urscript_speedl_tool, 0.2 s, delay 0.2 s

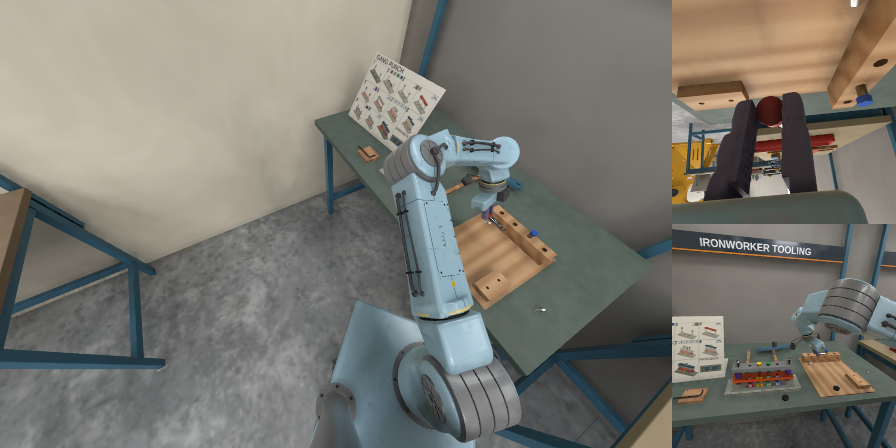R 496 587 429, 29 89 -35, 78 -1 63, 18. Camera 701, 0 84 54, 100 0 0

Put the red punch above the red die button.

speedl(in_tool([0.130, 0.000, -0.099, -0.06, 0.71, -0.15]), a=5)
rq_move(255)
